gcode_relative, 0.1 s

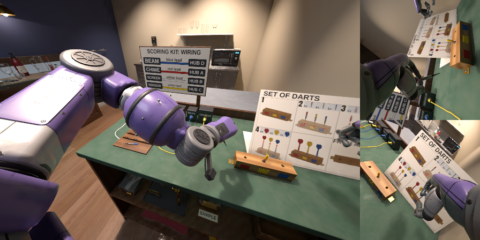R 640 -269 167, 0 0 -100, 84 54 0, 10, tips 18 30 106, 18 65 108, 6 43 74, -10 40 66. L 553 95 150, 71 28 -65, -64 64 -43, 0, tips 18 -36 106, 19 -54 108, 7 -44 67, -10 -41 60. Base. Head 30 33. Camera 168 45 438, 72 42 -54, 51 -86 0

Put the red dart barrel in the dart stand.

T1 G91 G1 X0.0 Y0.0 Z0.0 A0.0 B0.0 C0.0 S9.9
T2 G91 G1 X3.5 Y-8.4 Z-0.6 A2.2 B-1.0 C-3.2 S0.1
